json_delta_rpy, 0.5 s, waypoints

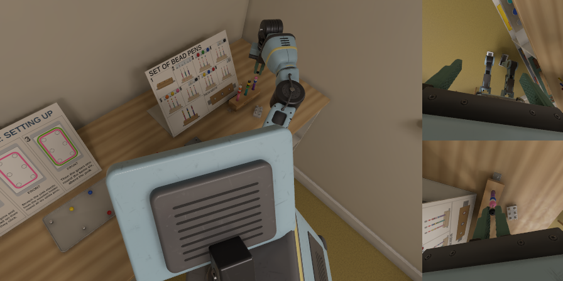R -12 -852 938, 1 0 -100, -97 23 -1, 11. L 340 135 1044, 0 0 -100, 0 -100 0, 110. Base. Camera 217 66 1741, -4 -55 -83, -100 -5 8

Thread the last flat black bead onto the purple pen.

{"right": {"position": {"x": -1.3, "y": -1.8, "z": -19.2}, "rotation": {"roll": 0.2, "pitch": 0.0, "yaw": 0.2}, "grip": 0.00}, "base": {"forward": -0.6, "left": -0.3, "turn_left": 0.0}}
